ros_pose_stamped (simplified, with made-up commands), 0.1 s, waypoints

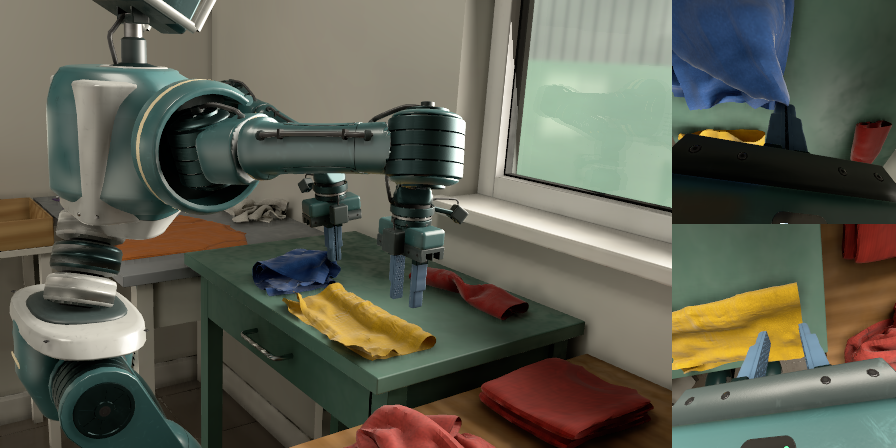R 376 -275 910, 0 0 -100, 1 -100 0, 38. L 452 46 884, 12 0 -99, 98 -15 12, 1. Base. Camera -340 -1106 1291, 55 80 -24, 83 -56 4
right_pose: {position: {x: 0.3757, y: -0.2747, z: 0.9100}, orientation: {x: -1.000, y: -0.004, z: 0.000, w: 0.002}}
right_gripper: {position: 0.0378}
left_pose: {position: {x: 0.4517, y: 0.0461, z: 0.8842}, orientation: {x: 0.758, y: 0.649, z: 0.046, w: 0.037}}
left_gripper: {position: 0.0011}
base: {forward: 0.0000, left: 0.0000, turn_left: 0.000}

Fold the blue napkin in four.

right_pose: {position: {x: 0.3757, y: -0.2747, z: 0.9101}, orientation: {x: -1.000, y: -0.004, z: -0.001, w: 0.002}}
left_pose: {position: {x: 0.4705, y: 0.0455, z: 0.8842}, orientation: {x: 0.747, y: 0.657, z: 0.079, w: 0.065}}
left_gripper: {position: 0.0012}
base: {forward: -0.0005, left: -0.0004, turn_left: -0.001}
